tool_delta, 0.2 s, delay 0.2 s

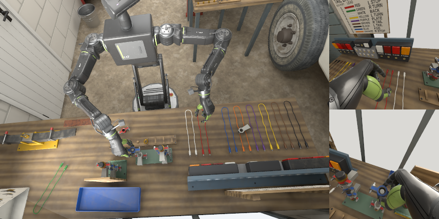R -271 916 182, 44 90 2, 4 0 -100, 14, tips 15 26 124, 15 66 125, 7 45 63, -10 42 56, -22 42 51. L 100 953 363, -36 89 -28, -61 0 79, 20, tips 15 -23 125, 16 -72 126, 6 -43 75, -10 -40 66, -21 -39 60. Base. Camera 1167, -10 91 41, 99 11 0

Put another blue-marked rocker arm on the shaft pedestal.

R463499575500500500486t500516496i503484495r500501499l500500500 L500500500500500500500t500500500i500500500m500500500r500500500l500500500 B500500500
